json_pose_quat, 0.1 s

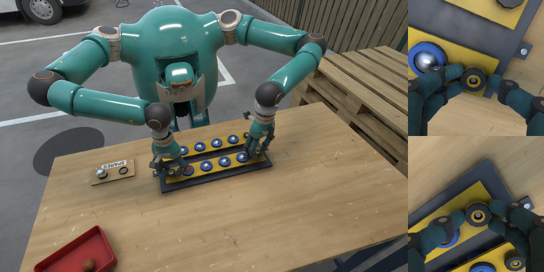R 462 -102 904, 0 0 -100, -52 -86 0, 26, tips 0 -21 144, 12 22 147, -12 21 146. L 459 207 905, 0 0 -100, -31 95 0, 27, tips 0 22 145, 12 -22 147, -12 -22 147. Base. Camera 924 -73 1493, -70 14 -70, 24 97 -5
{"right": {"position": [0.462, -0.102, 0.904], "rotation": [0.002, 0.963, -0.269, 0.002], "gripper": 0.026, "thumb": [0.000, -0.021, 0.144], "index": [0.012, 0.022, 0.147], "middle": [-0.012, 0.021, 0.146]}, "left": {"position": [0.459, 0.207, 0.905], "rotation": [0.000, -0.159, 0.987, 0.001], "gripper": 0.027, "thumb": [0.000, 0.022, 0.145], "index": [0.012, -0.022, 0.147], "middle": [-0.012, -0.022, 0.147]}, "base": [0.000, 0.000, 0.000]}

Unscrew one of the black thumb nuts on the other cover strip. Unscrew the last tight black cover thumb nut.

{"right": {"position": [0.462, -0.103, 0.904], "rotation": [0.002, 0.958, -0.286, 0.002], "thumb": [0.000, -0.022, 0.144], "index": [0.012, 0.022, 0.146], "middle": [-0.012, 0.022, 0.146]}, "left": {"rotation": [0.000, -0.137, 0.991, 0.001], "gripper": 0.029, "thumb": [0.000, 0.023, 0.145], "index": [0.012, -0.023, 0.147]}}
